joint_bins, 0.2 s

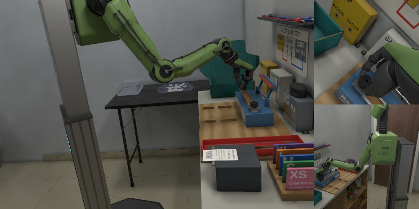R joints 24 7 84 -71 11, 616 -228 958, 0 0 -100, 98 -21 0, 5, tips 2 33 124, 25 61 125, 6 45 69, -10 41 61. Torso joints 851. Base. Camera -188 -1217 1317, 34 89 -31, 91 -39 -12

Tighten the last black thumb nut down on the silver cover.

128 128 128 128 128 0 131 128 127 126 129 128 128 128 128 128 128 128 128 128 128 128
